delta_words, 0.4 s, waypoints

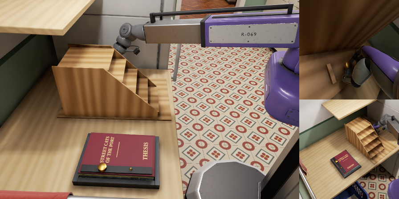R -157 557 856, 0 100 0, -81 0 -59, 4, tips 18 30 104, 18 65 105, 7 33 76, -8 30 68, -17 31 60. Base. Camera 576, 3 62 79, 100 -4 0

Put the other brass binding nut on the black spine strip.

R up 8 close 3t500501499i500497499m500500502r500500500l500500503
